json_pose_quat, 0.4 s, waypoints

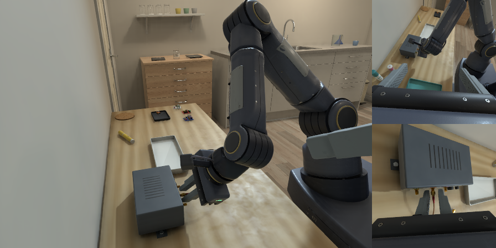R 476 -189 49, 40 -52 -76, -5 -84 55, 17. L 376 112 332, 2 -83 -56, -99 -8 8, 110. Camera 606 258 431, -27 -88 -39, -95 30 -3
{"right": {"position": [0.476, -0.189, 0.049], "rotation": [0.283, 0.937, 0.037, 0.202], "gripper": 0.017}, "left": {"position": [0.376, 0.112, 0.332], "rotation": [0.344, 0.662, -0.584, 0.320], "gripper": 0.110}}

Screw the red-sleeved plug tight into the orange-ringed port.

{"right": {"position": [0.475, -0.186, 0.047], "rotation": [0.487, 0.851, 0.087, 0.175], "gripper": 0.000}, "left": {"rotation": [0.344, 0.661, -0.584, 0.320]}}
